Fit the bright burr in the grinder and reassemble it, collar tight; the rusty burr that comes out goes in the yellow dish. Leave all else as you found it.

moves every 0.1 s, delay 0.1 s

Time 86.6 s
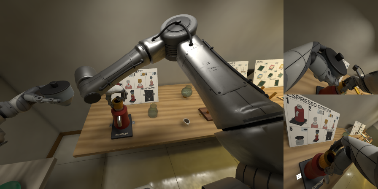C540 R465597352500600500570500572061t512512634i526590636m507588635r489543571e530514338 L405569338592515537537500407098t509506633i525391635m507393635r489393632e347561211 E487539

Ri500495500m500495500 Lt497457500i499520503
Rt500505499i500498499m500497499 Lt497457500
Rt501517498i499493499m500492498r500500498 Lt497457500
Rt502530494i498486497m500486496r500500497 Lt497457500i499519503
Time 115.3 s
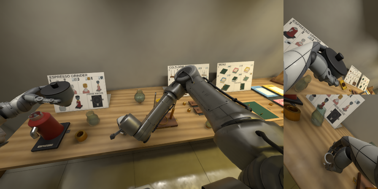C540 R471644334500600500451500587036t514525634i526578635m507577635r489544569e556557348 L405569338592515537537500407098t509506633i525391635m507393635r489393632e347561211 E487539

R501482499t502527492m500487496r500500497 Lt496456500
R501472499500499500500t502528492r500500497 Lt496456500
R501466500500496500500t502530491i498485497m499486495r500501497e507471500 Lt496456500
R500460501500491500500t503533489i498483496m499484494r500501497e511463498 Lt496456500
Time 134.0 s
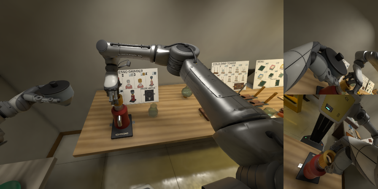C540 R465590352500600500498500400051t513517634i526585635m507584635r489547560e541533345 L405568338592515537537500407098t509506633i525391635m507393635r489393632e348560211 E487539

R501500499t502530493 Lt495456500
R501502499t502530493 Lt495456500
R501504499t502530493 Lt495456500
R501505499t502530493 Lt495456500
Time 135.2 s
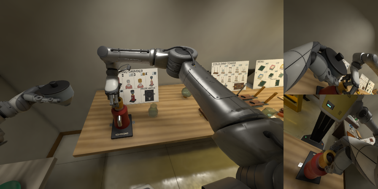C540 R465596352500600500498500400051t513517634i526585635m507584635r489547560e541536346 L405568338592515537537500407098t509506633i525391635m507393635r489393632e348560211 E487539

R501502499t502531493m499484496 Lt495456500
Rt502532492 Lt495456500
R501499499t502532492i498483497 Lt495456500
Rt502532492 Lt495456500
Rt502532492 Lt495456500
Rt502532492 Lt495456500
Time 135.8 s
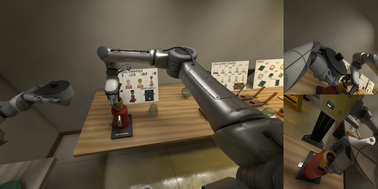C540 R465596352500600500498500400051t513517634i526585635m507584635r489547560e541536346 L405568338592515537537500407098t509506633i525391635m507393635r489393632e347560211 E487539

Rt502532492 Lt495456500
Rt502532492 Lt495456500
Rt502532492m500484495 Lt495456500
Rt502532492e499511501 Lt495456500
Rt502533492e500525503 Lt495456500
Rt502533492e499530503 Lt495456500
Rt502533492e497529502 Lt495456500
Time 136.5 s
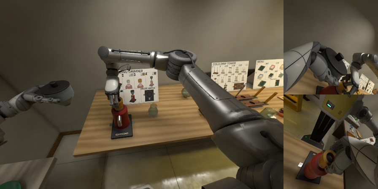C540 R465596352500600500498500400051t513517634i526585635m507584635r489547560e542541347 L405568338592515537537500407098t509506633i525391635m507393635r489393632e348560211 E487539

Rt502533492 Lt495456500
R501500499t502533492 Lt495456500
R501500499500515500500t502533492 Lt495456500
R502500500500536500500t502533491 Lt495456500
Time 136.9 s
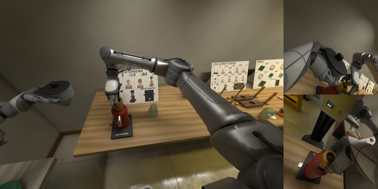C540 R465596352500600500498500400051t513517634i526585635m507584635r489547560e542548347 L405569338592515537537500407098t509506633i525391635m507393635r489393632e347561211 E487539

R502500500500548500500t502533492 Lt495456500
R502500500500552501500t502534492m499483496 Lt495456500
R502500500500552501500t502534491e551493497 Lt495456500
R502501500500552501500t502534491 Lt495456500i500520503
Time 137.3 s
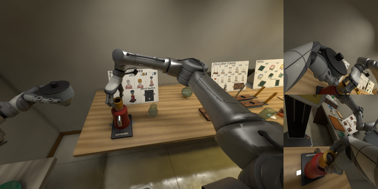C540 R465596352501600501439501421051t513517634i526585635m507584635r489547560e560548348 L405569338592515537537500407098t509506633i525391635m507393635r489393632e347561211 E487539

R502501500500551501500t502533492m500484496e537478493 Lt495456500
R502501500501549501500t502533492 Lt495456500
R502501499501547501500t502533492 Lt495456500i499519503
R502500499500545501500t502533492 Lt495456500
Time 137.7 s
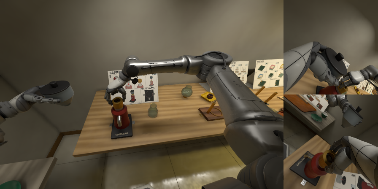C540 R465596353502600500400502494051t513517634i526584635m507584635r489547560e577537345 L405568339592515537537500407098t509506633i526391635m507393635r489393632e347560211 E487539

R502501498500545501500t502532492i498484497m499485496 Lt495456500
R502501498501548501500t502532492 Lt495456500
R501501498501551500500t502532492 Lt495456500
R501501498501552500500t502533492 Lt496456500
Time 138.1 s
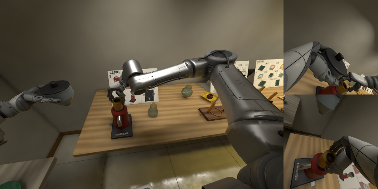C540 R466596353500600499415501552051t513517634i526584635m507584635r489547560e577539345 L405568338592515537537500407098t509506633i526391635m507393635r489393632e347560211 E487539

R501500498501552500500t502533492m500484496 Lt496456500
R501500498501552499500t502534492 Lt496456500
R500501498501553498500t502534492e446488501 Lt496456500
R500501498501552498500t502533492e443463493 Lt496456500
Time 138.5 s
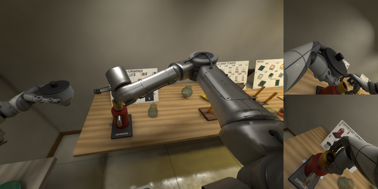C540 R466596352499600499476501597051t513517634i526584635m507584635r489547560e560541348 L405568338592515537537500407098t509506633i526391635m507393635r489393632e347560211 E487539

R500501498501552498500t502533492e442444484 Lt496456500
R500501498500552498500t502534492e441440475 Lt496456500
R500500499500546499500t501522496i498489499m500490498e448450473 Lt496456500
R500500499501526499500t500505500i500497500m500497500 Lt496456500
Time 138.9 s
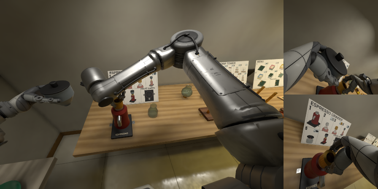C540 R466597352499600499551501586051t513517634i526584635m507584635r489547560e537520342 L405568339592515537537500407098t509506633i526391635m507393635r489393632e347560211 E487539

R501500499501509499500t500499500i501500500m500499500 Lt496456500
Ri500500499m500500499 Lt496456500i498519503
Rt500499500 Lt496456500
Ri500501500m500501500 Lt496456500
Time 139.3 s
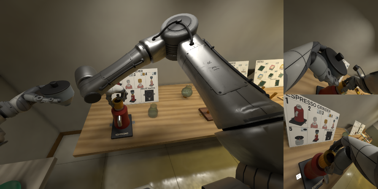C540 R466597352500600500570500571055t513514634i527586635m507585635r489547560e530514337 L405568339592515537537500407098t509506633i526391635m507393635r489393632e347561211 E487539

Rt500497500i500504501m500503501 Lt496456500
Rt499494500i500507501m500507501r500498504 Lt496456500
Rt499496500i499505500r500499506 Lt496456500
Rt500499500i499501500m500502500r500499506 Lt496456500
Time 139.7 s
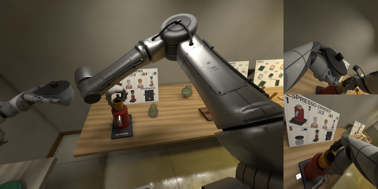C540 R466597352500600500570500571062t512511634i526590636m507589636r489546561e530514337 L405569338592515537537500407098t509506633i525391635m507393635r489393632e348560211 E487539

R501499500500493500500t500499500i500501500m500502500r500499506e502499500 Lt496456500
R501499501500474500500t500497500i500502500m500502500r500498505 Lt496456500
R501499500500456501500e532497506 Lt496456500
R502499499500449501500 Lt496456500
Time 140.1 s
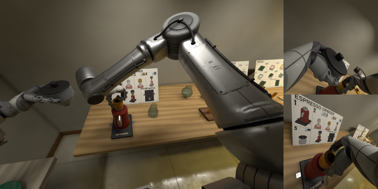C540 R466597352501600500557499582068t512509634i526593636m507593636r489544570e534513338 L405568338592515537537500407098t509506633i525391635m507393635r489393632e348560211 E487539

R502499499500448501500r500500501 Lt496456500
R501499499499448501500e550508508 Lt496456500
R501500499499448501500 Lt496456500
R501499498500448501500e550511503 Lt496456500
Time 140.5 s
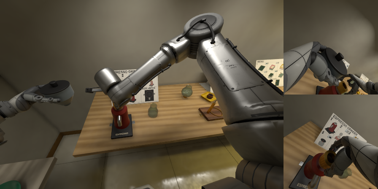C540 R465597352501600500484501599071t511507634i526594635m507594636r489543571e552514341 L405568338592515537537500407098t509506633i525391635m507393635r489393632e347560211 E487539

R502499498500448501500 Lt496456500
R502499499499448501500e535501496 Lt496456500
R502499500499451502500 Lt496456500
R501498500499460502500e502477490 Lt496456500
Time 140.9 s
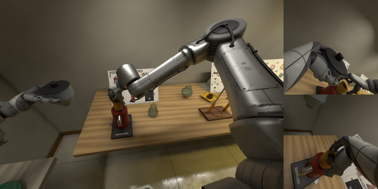C540 R465597352502600500419502559071t511507634i526594635m507594636r489543571e570516341 L405568338592515537537500407098t509506633i525391635m507393635r489393632e347560211 E487539

R501498500499469502500 Lt496456500
R500497501499474501500e487482494 Lt496456500
R500497501500473501500e499513506 Lt496456500
R501499499500469500500e510549519 Lt496456500
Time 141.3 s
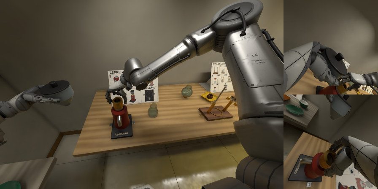C540 R466597352501600500401501511071t511507634i526594635m507594636r489543571e569507337 L405568338592515537537500407098t509506633i525391635m507393635r489393632e347560211 E487539

R503500499500466500500e509568523 Lt496456500
R503499499499461500500 Lt496456500
R501499499499454500500 Lt496456500
R499498498499450499500 Lt496456500
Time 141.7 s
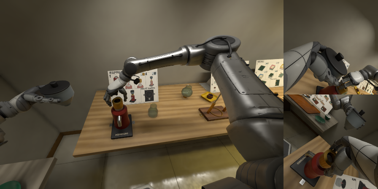C540 R465597352500600501408500461071t511507634i526594635m507594636r489543571e571529344 L405568338592515537537500407098t509506633i525391635m507393635r489393632e347560211 E487539

R500499498500448499500e451527507 Lt496456500
R501500499500448499500t500503500i500497500m500497500 Lt496456500
R502500499500448499500t501504500i500495500m500495500e443511499 Lt496456500
R502499499500457498500t501504500i500495500m500495500 Lt496456500
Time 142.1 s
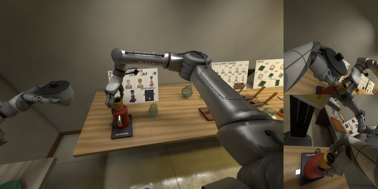C540 R465597352499600500461500408070t511507634i526594635m507594636r489543571e554541348 L405568338592515537537500407098t509506633i525391635m507393635r489393632e348560211 E487539

R501499499500478498500t500499500i500499500m500499500 Lt496456500
Rt500508500i500496500m500496499r500500499 Lt496456500
Rt500501500i500499500m500499500r500501500 Lt496456500
R502499500501500499500t500502500i500499500m500498500r500501500 Lt496456500
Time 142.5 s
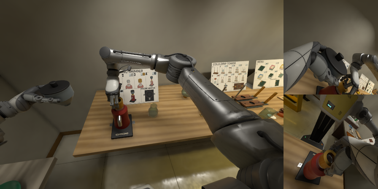C540 R466597352499600499499499400062t512511634i526589635m507589635r489543571e543543347 L405568338592515537537500407098t509506633i525391635m507393635r489393632e348560211 E487539

Rt500499500i500498500m500498500r500500501 Lt496456500
Ri500495500m500495500r500499500 Lt496456500
Ri500495500m500495500 Lt496456500
R502499499t500503500i500499500m500499500 Lt496456500
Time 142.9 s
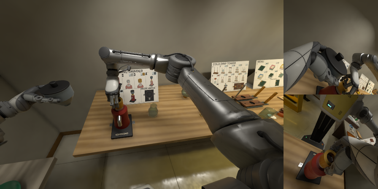C540 R465597352500600500499500400058t512513634i526586636m507586635r489544572e542543347 L405568338592515537537500407098t509506633i525391635m507393635r489393632e348560211 E487539

Rt501514498i499494499m499494498r500500498 Lt496456500
Rt502528495i499488498m499488496r500500497 Lt496456500
Rt503537491i498482497m499482495r500500497 Lt496455500r501505501
Rt503535491i498482497r500500497 Lt496455500
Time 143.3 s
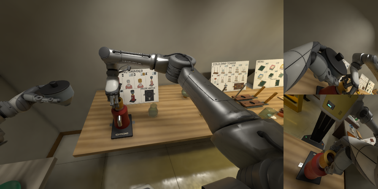C540 R465597352500600500499500400053t513516634i526585635m507585635r489543569e542543347 L405568338592515537537500407098t509506633i525391635m507393635r489393632e348560211 E487539

R502499499500510500500t503537490i498479496m500480494r500500497 Lt496456500
R502499499501530500500t503535491i499480496m500481495r500500497e526495503 Lt496456500
R502499499501546500500t502532493i499482497m500483496r500501497 Lt496456500
R503499499500551501500t501528494i498485498m499485497r500501497e550490500 Lt496456500
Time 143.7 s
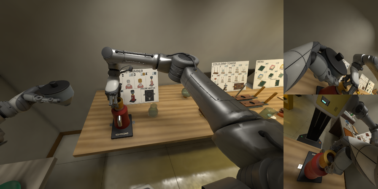C540 R466597352501600500479501402051t513517634i526584635m507584635r489543566e548542347 L405568338592515537537500407098t509506633i525391635m507393635r489393632e348560211 E487539

R503499500500552501500t501524495i498487498m499488497r500501497 Lt496456500
R502499499500552501500t500520497i499489499m500490498r500501497e543476493 Lt496456500
R502500499501550501500t500517497i499490499m500491498 Lt496456500
R502500499501543501500t500517498r500501499e521461488 Lt496456500
